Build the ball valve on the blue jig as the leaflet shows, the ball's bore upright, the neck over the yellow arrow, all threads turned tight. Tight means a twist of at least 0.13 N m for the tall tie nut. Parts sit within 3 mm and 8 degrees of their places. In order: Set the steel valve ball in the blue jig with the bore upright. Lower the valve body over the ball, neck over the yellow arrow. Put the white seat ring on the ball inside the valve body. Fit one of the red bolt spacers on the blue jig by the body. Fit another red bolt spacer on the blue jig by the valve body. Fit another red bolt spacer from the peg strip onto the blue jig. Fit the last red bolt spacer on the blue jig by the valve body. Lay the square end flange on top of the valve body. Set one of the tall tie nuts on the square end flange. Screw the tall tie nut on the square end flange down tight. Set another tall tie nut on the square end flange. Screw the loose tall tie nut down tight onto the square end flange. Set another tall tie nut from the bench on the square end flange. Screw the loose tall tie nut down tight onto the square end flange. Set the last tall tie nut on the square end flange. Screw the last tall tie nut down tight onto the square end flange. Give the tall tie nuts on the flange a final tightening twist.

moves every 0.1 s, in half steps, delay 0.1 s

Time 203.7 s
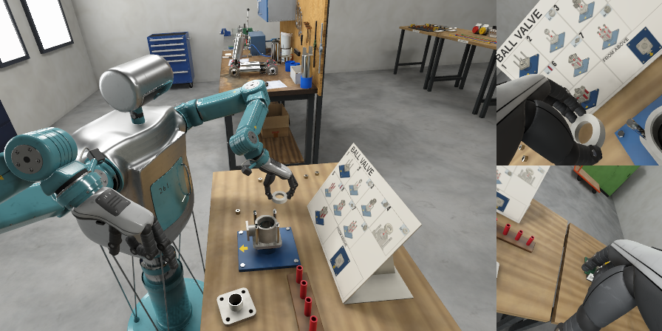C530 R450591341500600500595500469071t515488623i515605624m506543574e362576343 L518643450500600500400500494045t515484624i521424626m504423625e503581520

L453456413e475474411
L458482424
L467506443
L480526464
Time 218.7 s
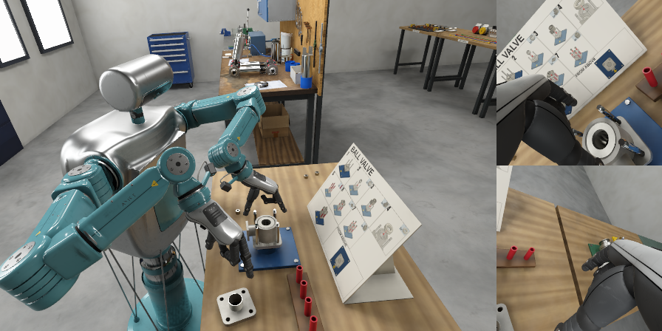C530 R484616361499600502575502434071t515488623i515605624m506543574e409592336 L506640428501600500400501495071t515512623i515396624m506456574e497579496

R502500501
hold
hold
hold
hold
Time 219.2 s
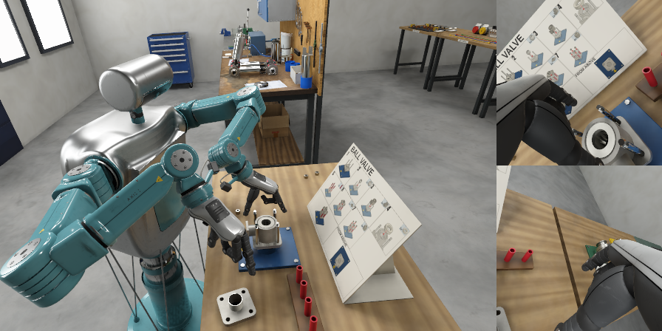C530 R485616362500600500574500433071t515488623i515605624m506543574e411591336 L506640427501600500400500495071t515512623i515396624m506456574e497579496

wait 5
R516504512t500503501i500492502 L511498518t500493501i500504501
R537512527t500508502i500486502 L523498539t500488501i500509501
R563528549t500511501i500484501 L540504568500502500500t500485501i500512501
R584544562t500512501i500488500 L552510591t500487500
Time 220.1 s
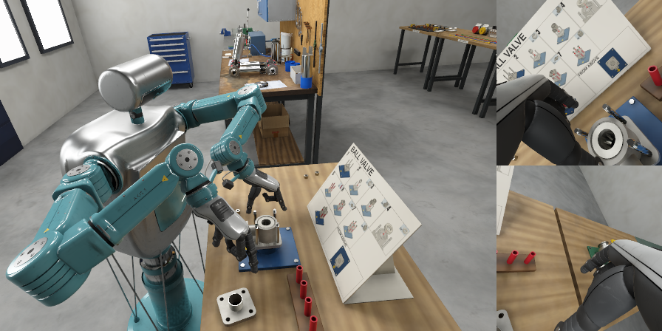C530 R487616363500600500574500433067t515489623i515601625m506543574e415591337 L507640430501600500400501495065t515508624i515400626m506456574e499579500

R592558570t500510500i500490500 L560512606t500488500i500504498
R595564571t500510500i500488500e591518552 L562514610500502500500t500487500i500506499e510504618
R592572570t500510500i500489500e587520559 L562516610t500487500i500510499e502506618
R589576565t500510500i500489500 L562516611t500489500i500511500e491512617
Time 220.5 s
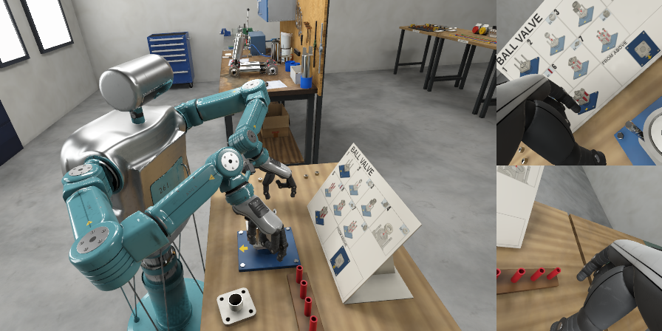C530 R507628378499600500574501433042t515505625i515582626m506543574e435594346 L520642452501600500400501496040t515489624i515412626m506456574e503580523

R581584560t500509500i500495500 L562520611t500491500i500512500e484518613
R568586552t500509500i500495500 L564520611500502500500t500494500i500512500
R545576533t500509500 L564520611t500499500i500504500m500500499
R523556516t500501499i500494499 L562520611i500501500m501500500e464518589
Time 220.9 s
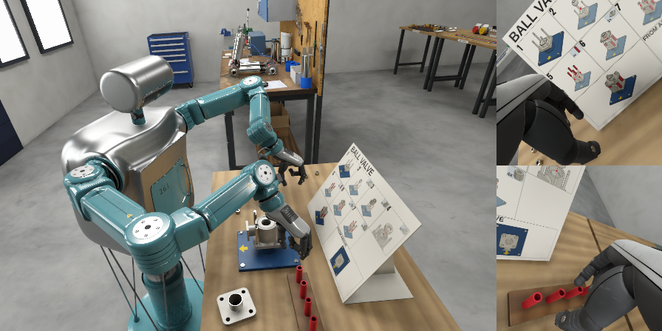C530 R522643390499600500574501433027t515515625i515572626m506543574e450602359 L531646473501600500400501497023t515478625i515425625m506456574e500584547

R508532506t501512497i502485496m500500498 L560524610502502499500t500501500i500501500
Rt500504500i499500500m500501500 L561522608t500496499i500506499m500500499
Rt500509499i500495499m500500499 L562528610t500498500i500502500m499500500
Rt499498501i499507502m500500501 L564528611500500500500t500497500i500502500
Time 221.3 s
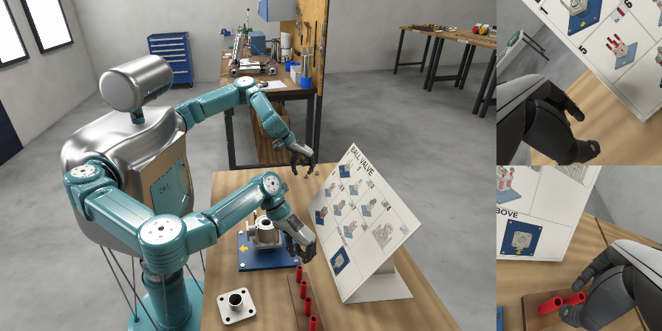C530 R527653393500600500574500433011t516526623i516562624m506543573e452606362 L546651499500600500400500499019t515477624i516430625m507457574e492589565

Rm500500501 L563530609500502500500t500494499i500505499m500500499e468516542
L561532608t500499500i500501500m500500501e475512530
L557534602t499502500i499499500
L553540593
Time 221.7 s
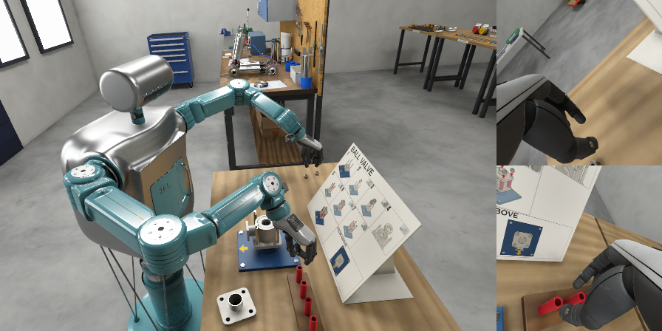C530 R527653393500600500574500433016t515525624i515568626m506543574e452605362 L560657522500600500400500500012t516472624i516434625m506457573e485593574

L539540566t500502500
L523534539
L509520516
hold
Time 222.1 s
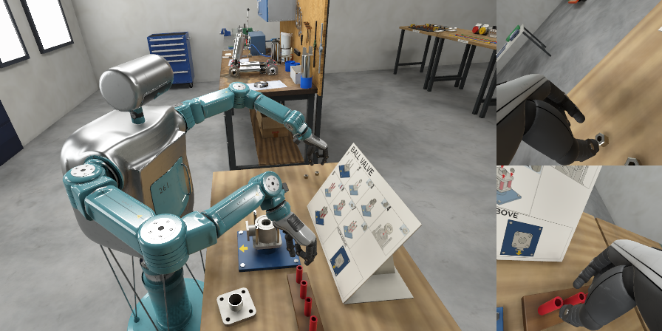C530 R527653393500600500574500433016t515524624i515568626m506544574e452605362 L568665537500600500400500500016t515475624i515431625m506457574e484597575

L500500500500502500500
hold
hold
hold
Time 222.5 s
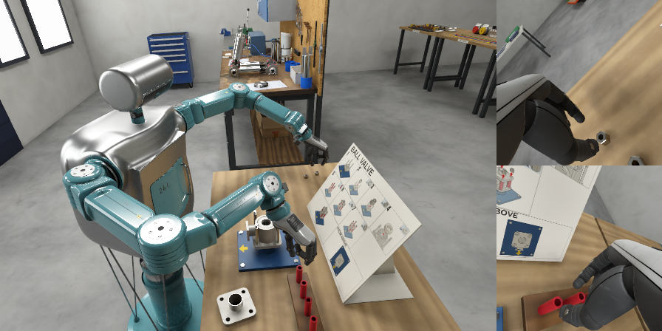C530 R527653393500600500574500433016t515524624i515568626m506544574e452605362 L569666538500600500400500501016t515475624i515431625m506457574e484597575

R500522500t500506500i500494500
R500544500
R500552500
R500546500t500504499i500496499m500500499
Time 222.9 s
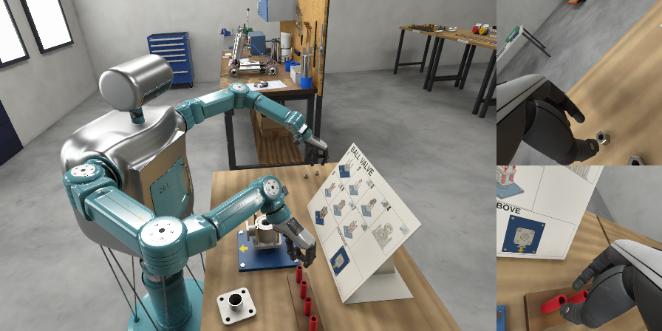C530 R527657393500600500574500433011t515528624i515564626m506544574e451608362 L569666538500600500400500500016t515475624i515431625m506457574e484597575

R501528502t500501500i500499500m499500500
Rm499500500
R500502500i500501500m500500501
Rt500502500i500497500
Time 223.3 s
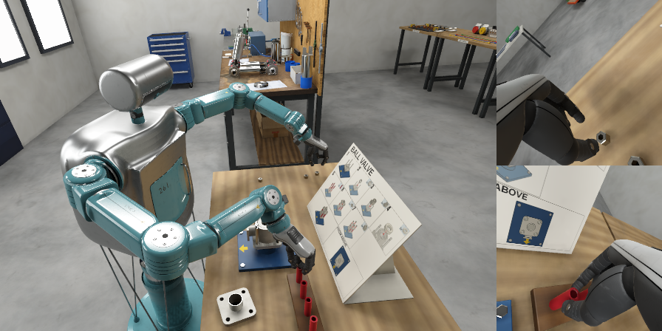C530 R527663393500600500574500433007t515531624i516562626m506543574e451611363 L569666538500600500400500500016t515475624i515431625m506457574e484597575

Rt500505500i500494500
hold
Rt500502499i500497499m500500499
Rt501506498i501494497m500500498
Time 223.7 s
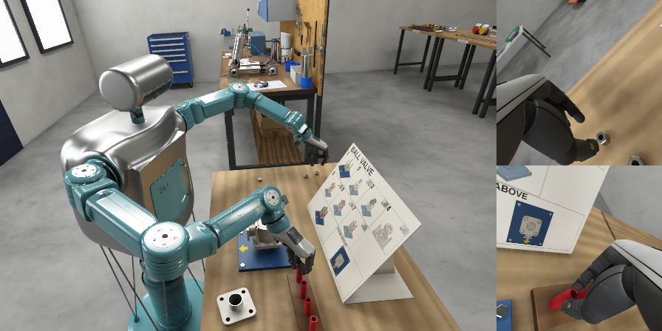C530 R527664393500600500574500433005t515532625i515560626m506543575e451611363 L569666538500600500400500500016t515475624i515431625m506457574e484597575

R500500500t501510497i502490496m500500497
Rt501511497m500500497
Rt501511497m500500497
Rm500500497
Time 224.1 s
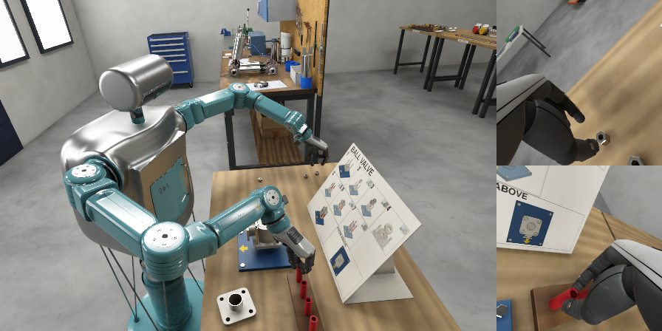C530 R527664393500600500574500433004t515532624i516559625m506544572e451611363 L569666538500600500400500500016t515475624i515431625m506457574e484597575

Rm500500497
Rm500500497
hold
R500490500m500500497
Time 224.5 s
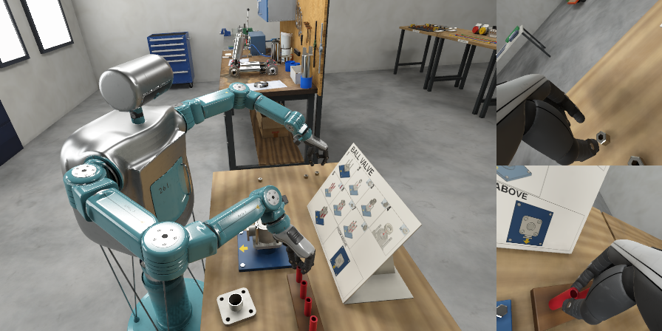C530 R527664393500600500574500433004t515533624i516559625m506544568e451611363 L569666538500600500400500500016t515475624i515431625m506457574e484597575

R500472500
R499446504m500500497e503468497
R496422514e506458500
R490410532m500501498e510454507
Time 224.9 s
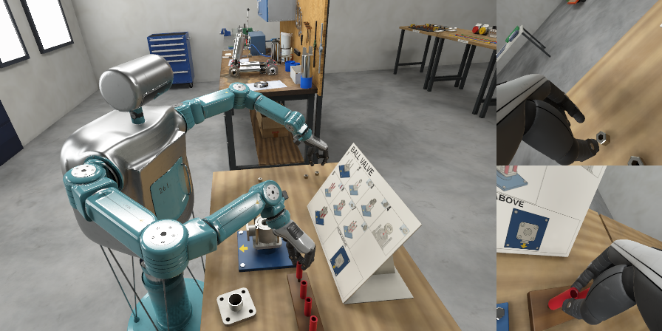C530 R527658393500600500574500433004t515533624i516559625m506544565e452608363 L569666538500600500400500500016t515475624i515431625m506457574e484597575

R482410555e519454522
R477418575500500500500e524458533
R472428587e526462541
R470440593e528456550
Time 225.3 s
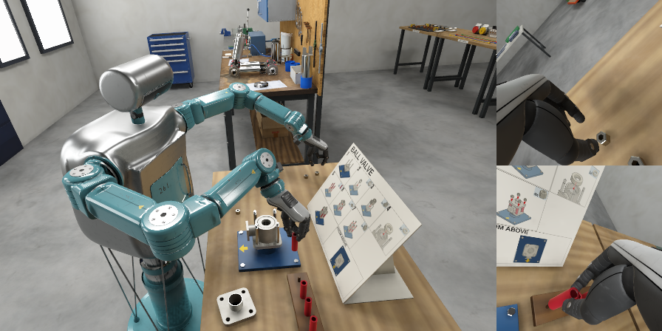C530 R524641402500600500574500433004t515533624i516559625m506545564e455598367 L569666538500600500400500500016t515475624i515431625m506457574e484597575

R470450600e527438561
R470464600e520424563
R470480595e514426567
R476500577e509448556
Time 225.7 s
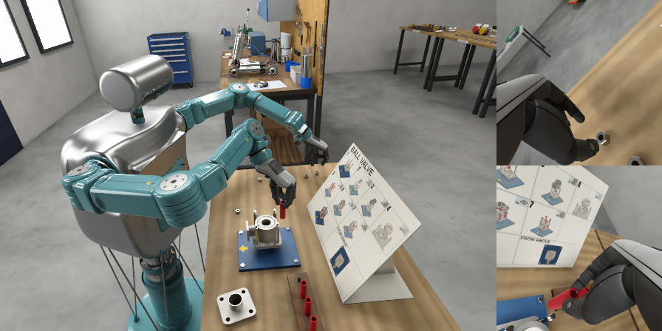C530 R517628425501600500574500433004t515533624i516559625m506545564e460586379 L569666538500600500400500500016t515475624i515431625m506457574e484597575

R487516549
R494520522
R498512507
hold
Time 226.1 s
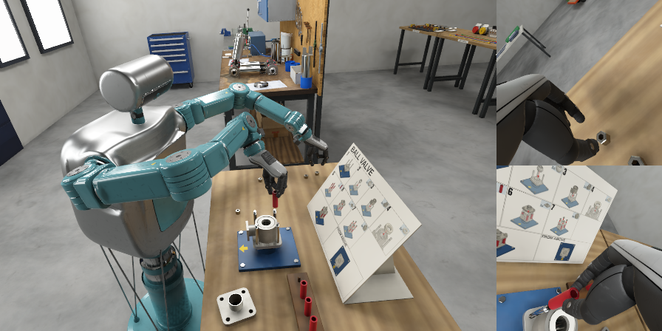C530 R513630436500600500574500433004t515533624i516559625m506545564e462580387 L569666538500600500400500500016t515475624i515431625m506457574e484597576

hold
R500500500
R500502500
R498508499
R498516499
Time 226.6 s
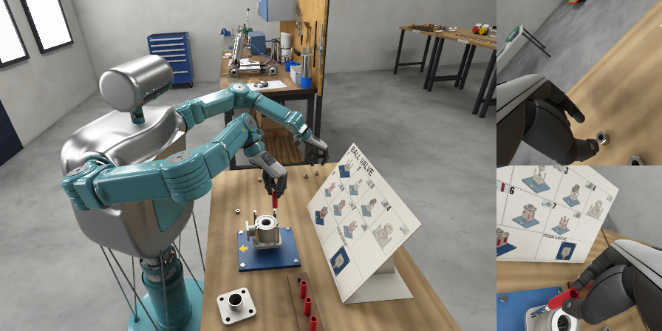C530 R513631437500600500574500433004t515533624i516559625m506545564e463581387 L569666538500600500400500500016t515475624i515431625m506457574e484597576

R499524498
R500532500
R500548500
R500562500
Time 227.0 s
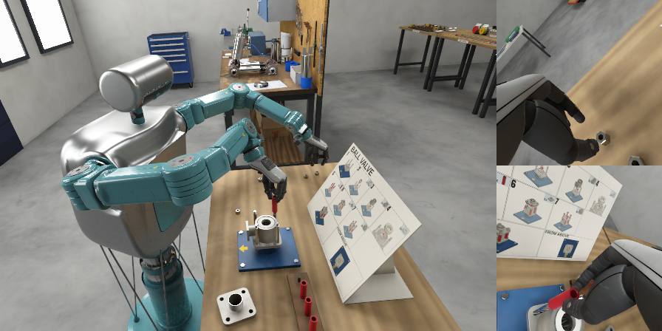C530 R513635436500600500574500433004t515533624i516559625m506545564e463583387 L569666538500600500400500500016t515475624i515431625m506457574e484597576

R500566500
R500560500e505528503
R500542500e502516501
R500526500
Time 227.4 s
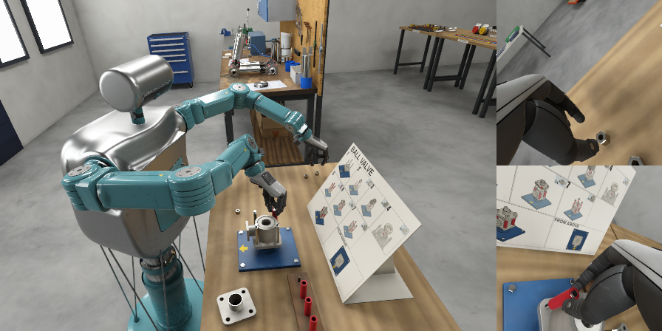C530 R513649436500600500574500433004t515533624i516559625m506545564e464590387 L569666538500600500400500500016t515475624i515431625m506457574e484597576

R500512500
hold
hold
Rt502508498i501493498m500500499
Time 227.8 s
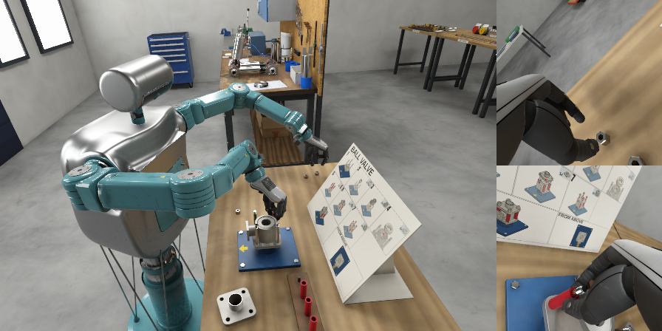C530 R513652436500600500574500433004t515533624i516559625m506545564e465592387 L569666538500600500400500500016t515475624i515431625m506457574e484597576

Rt500503499i500498499m500500499
Rt500499500i500501500m500500501
Ri500501500m500500501
Rt500498500i500501500
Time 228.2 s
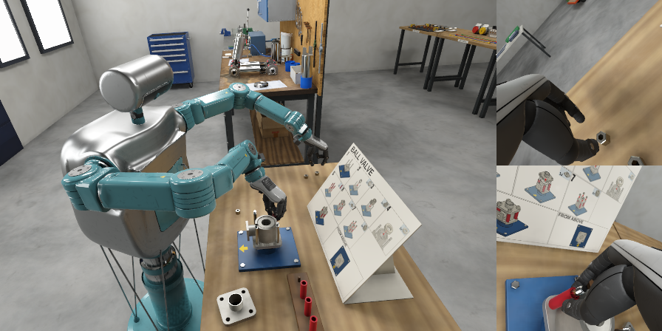C530 R513652436500600500574500433006t515531624i516561625m507545563e465592387 L569666538500600500400500500016t515475624i515431625m506457574e484597576

Rt500497500i500502500
Rt500495500i500505500m500500501
Rm500499505
Rt500498500i499504500m500500504
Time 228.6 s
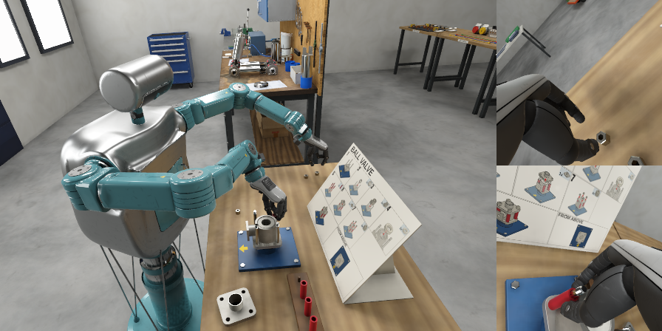C530 R513652436500600500574500433012t515528624i516564625m507545564e465592387 L569666538500600500400500500016t515475624i515431625m506457574e484597576

Rm500499507
R500498500
R500482500m500499504
R500464500m500500502
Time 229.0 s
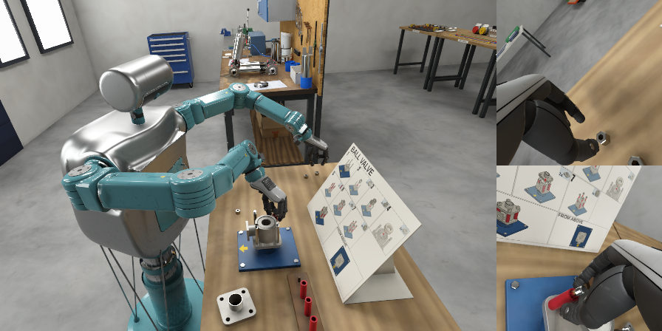C530 R513652436500600500574500433014t515526624i515567626m507544571e465592387 L569666538500600500400500500016t515475624i515431625m506457574e484597576

R499450498m500500502
R500444494t500498500i500502500
R507460471
R516480446
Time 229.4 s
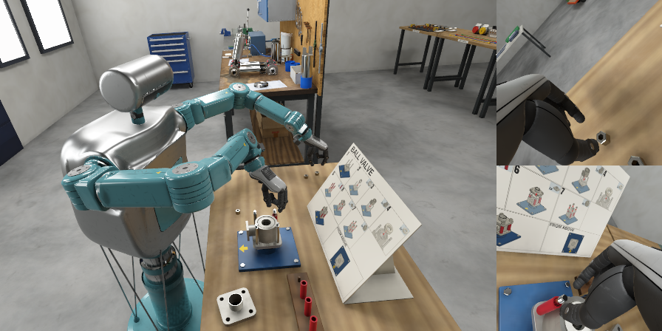C530 R513641435500600500574500433015t515526624i515568626m507543574e464587386 L569666538500600500400500500016t515475624i515431625m506457574e484597576

R524494414e476494442
R529498394e466492431
R531504386
R530510384
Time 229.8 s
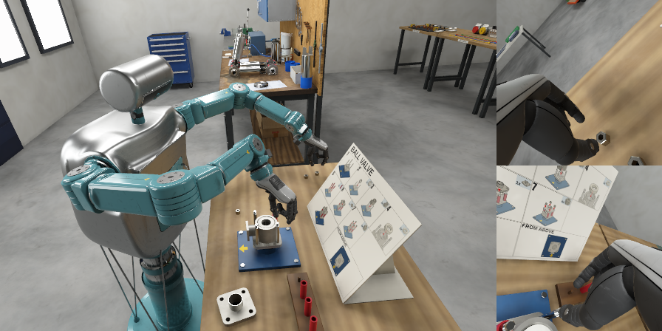C530 R518640419500600500574500433017t515524624i515569626m507543574e459585375 L569666538500600500400500500016t515475624i515431625m506457574e484597576

R531518381
R530524384
R529536394e470520459
R525544410e480520472
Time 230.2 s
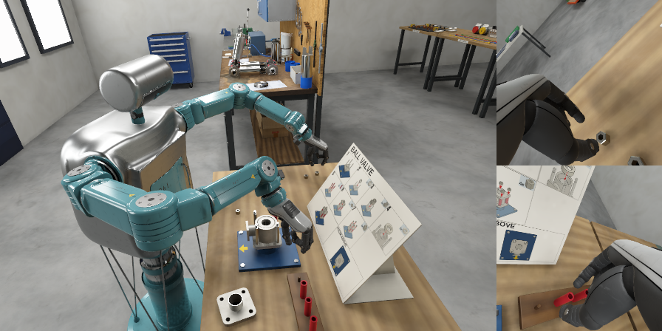C530 R525644392500600500574500433017t515524624i515569626m507543574e451589362 L569666538500600500400500500016t515475624i515431625m506457574e484597576

R516544439
R508540469
R503524489
hold
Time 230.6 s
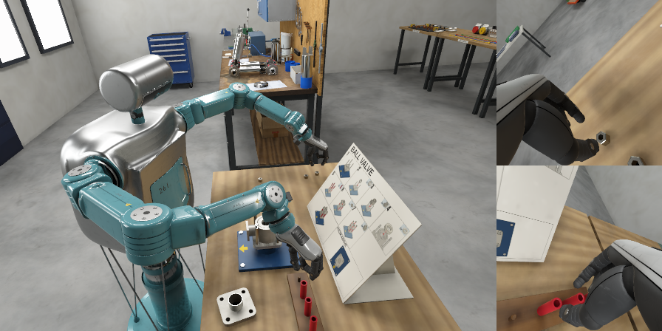C530 R528653380500600500575500433017t515524624i515569626m507543574e448594358 L569666538500600500400500500016t515475624i515431625m506457574e484597575

hold
hold
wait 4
R499522502t500505500i500495500
R497542505
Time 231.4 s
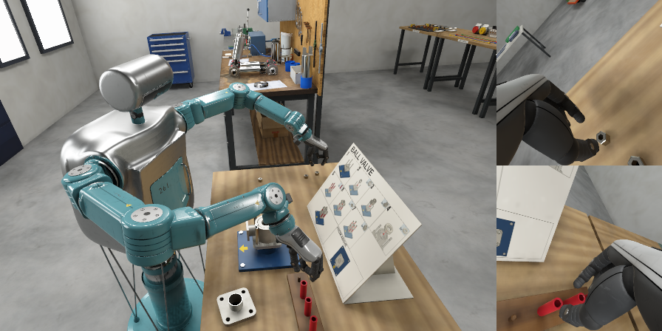C530 R528653380500600500574500433017t515524624i515569626m507543574e448594357 L569666538500600500400500500016t515475624i515431625m506457574e484597575

R497552505t500505500i500494500
R499544502t500503499i500496499
R500528500t501507498i501493498m500500498
Rt500499500i500499500m499500500
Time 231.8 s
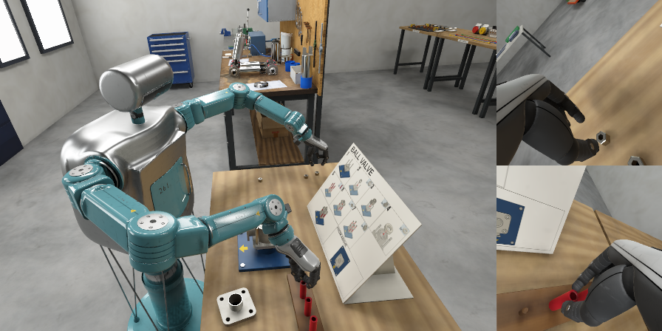C530 R527663381500600500574500433007t515530624i515562625m507543574e448599358 L569666538500600500400500500016t515475624i515431625m506457574e484597575

Rt500502500i500496500
Rt500505499i501493498m500500497
Rt501509498i502491497
hold
